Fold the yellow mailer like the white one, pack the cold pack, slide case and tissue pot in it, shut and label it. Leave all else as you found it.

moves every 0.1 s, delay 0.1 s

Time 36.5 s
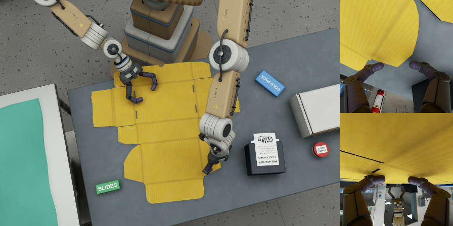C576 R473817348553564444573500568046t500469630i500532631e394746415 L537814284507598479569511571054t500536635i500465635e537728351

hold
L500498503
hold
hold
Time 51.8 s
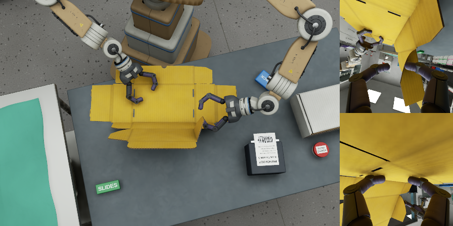C576 R473817348553564444573500568046t500469630i500532630e394746415 L519789322409540492521530407031t500526632i500478631e598725376

L495501490504472499500t500498498
L494501489502472499500t500497498
L494501490500476499500t500497498
L495501492499483500500t500497498e497500495
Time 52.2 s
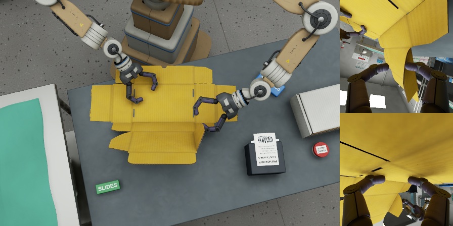C576 R473817348553564444573500568046t500469630i500532630e394746415 L517790317418543461554535424032t500526631i500477631e602725381

L496502494499489500500t500496498e495500493
L496501496499494500500e495503494
L498501499499497500500
Lt500497500
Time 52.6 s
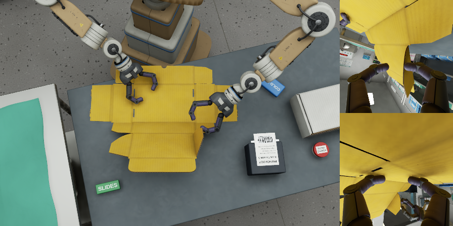C576 R473817348553564444573500568046t500469630i500532630e394746415 L516790314426542447567534434030t500524629i500477631e601725380

L499499501
Ri500506503
L499499501
Lt500499500
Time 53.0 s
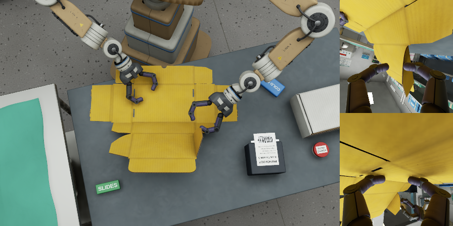C576 R473817348553564444573500568046t500469630i500532630e394746415 L516791314427542446567534434029t500523629i500477631e601725379

L499499500502500500500
L500499497508497499500t500499501
L501498493513494498500
L502499489516493498500t500499500
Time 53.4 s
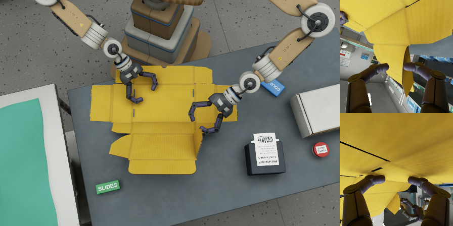C576 R473817348553564444573500568046t500469630i500532630e394746415 L516791313428545447569537437029t500523630i500477631e601725379

L501500487516493499500
L499504487511495500500t500500499
L498507488505497501500
Rt500498502 L498507490501498502500
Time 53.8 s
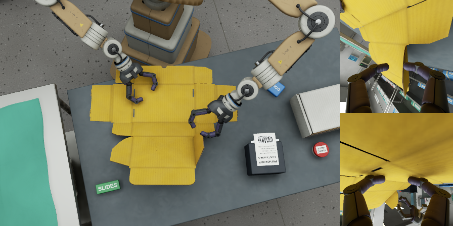C576 R473817348553564444573500568046t500469630i500532630e394746415 L517792307433556451574547453029t500523630i500477631e598723376

L499505493500499502500
L499502497
hold
L499498501
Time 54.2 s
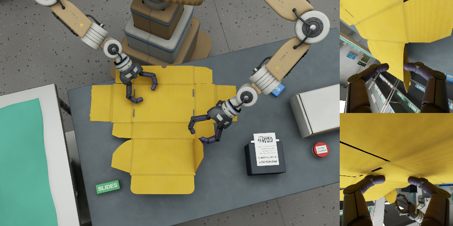C576 R473817348553564444573500568046t500469630i500532630e394746415 L517795304433555451574550455030t500524630i500477631e596725373

hold
L500499500501500500500
L502500498508501502500
L505502496514501504500
L508504495514501505500t500499500
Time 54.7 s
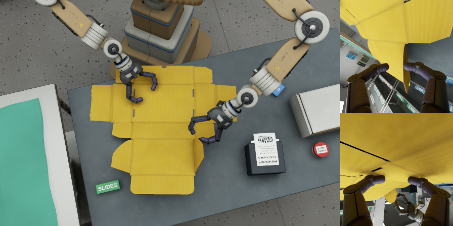C576 R473817348553564444573500568046t500469630i500532630e394746415 L517795303432557454573553457030t500524630i500477631e595725373

L509506493512502506500
L507507492506501507500
L505507492500501507500
L504506494498501505500
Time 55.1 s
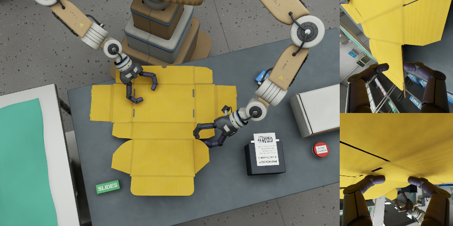C576 R473817348553564444573500568046t500469630i500532630e394746415 L520798300425557465567566465029t500523630i500477631e592727370

L502504496498500503500
L501502498t500501500
hold
L499499501500500500500
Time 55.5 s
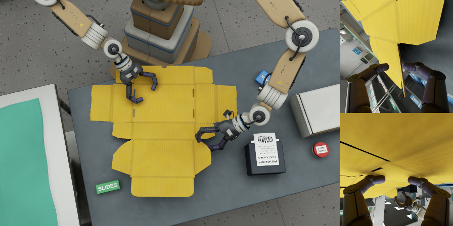C576 R473817348553564444573500568046t500469630i500532631e394746415 L521801298422552464563569463029t500523630i500477631e590730369

hold
hold
L500498502
Lt500499500i500501500
L500500500501500501500t500495500i500505500
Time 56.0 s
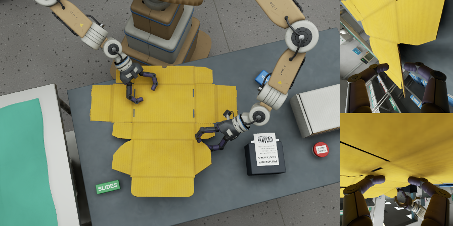C576 R473817348553564444573500568046t500469630i500532631e394746415 L521801298422552464563569463030t500524630i500477631e590730369

L500502499504500502500
L498504498505501502500t500496500i500505500
L496505498505501502500t500497500i500505500
L494504498503500502500i500505500
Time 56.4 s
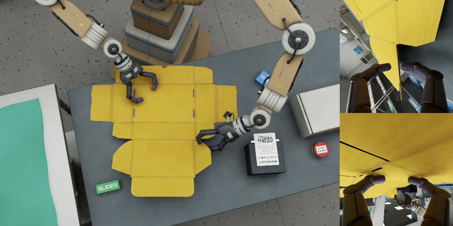C576 R473817348553564444573500568046t500469630i500532631e394746415 L521803297420552469560573467019t500519630i500483631e587732367

L494503499t500498500i500505500
L496501500t500497500i500505500
L498500501t500496500i500505500
L499499501t500496500i500505500
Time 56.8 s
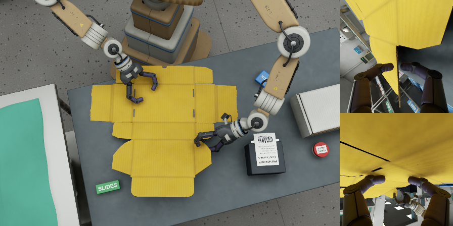C576 R473817348553564444573500568046t500469630i500532631e394746415 L519804296420551469559574468012t500516630i500488631e586734366

Lt500496500i500505500
Lt500496500i500505500
Lt500496500i500505500
L499497502499501500500t500501500i500501500
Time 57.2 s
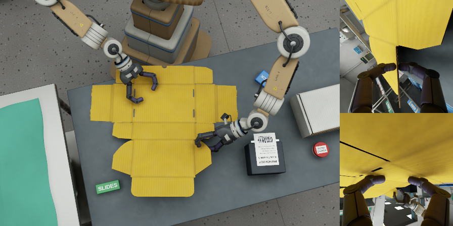C576 R473817348553564444573500568046t500469630i500532631e394746415 L519804296420551469559574468001t500511630i500493631e585734366

L499496503497501501500t500498497i500505496
L500490508490504504500t500493494i500512491
L502483516480509508500t500488492i500517487
L503478523473514508500i500516489
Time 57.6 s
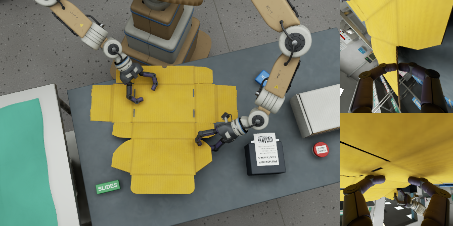C576 R473817348553563444573500569046t500469630i500532631e394746415 L519801298416544468555572458000t500510629i500495629e587734368

Rt500497502 L502478528471518505500t500489494i500517489
L501479532471522501500i500517488
L500483534471523497500
L500488535471524493500
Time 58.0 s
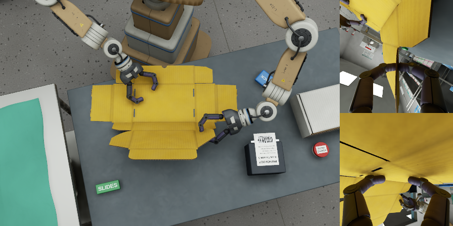C576 R473817348553564444573500569046t500469630i500532630e394746415 L520793310407528477534548419000t500510629i500496630e592735372

L500493536471524491500
L500497532473522491500e503483499
L500501526477519493500
L499502518485513495500
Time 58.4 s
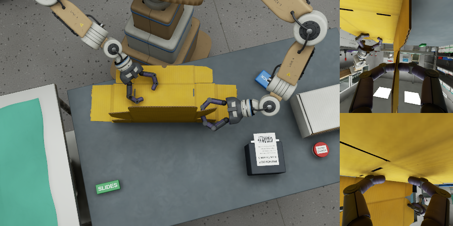C576 R473817348553564444573500569046t500469630i500532630e394746415 L520790324406534495508507401000t500510629i500495630e596727374

hold
hold
Ri500505503 L499501501501501499500
hold
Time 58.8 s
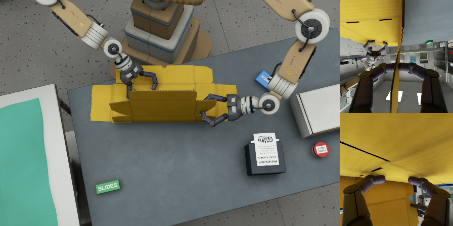C576 R473817348553564444573500569046t500469630i500532630e394746415 L520791327407536499500497400000t500510629i500495630e596725374

hold
L499501503500500499500
L499503510493503499500
L499506519485507499500
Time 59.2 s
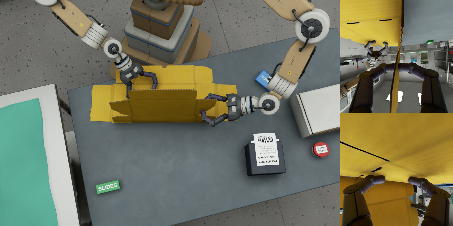C576 R473817348553564444573500569046t500469630i500532630e394746415 L520791327407537499499495400000t500510629i500495630e596724374

L500510526478510498500e508502510
L500514528474513497500e508503510
L500517527472515497500
L500518523474515497500
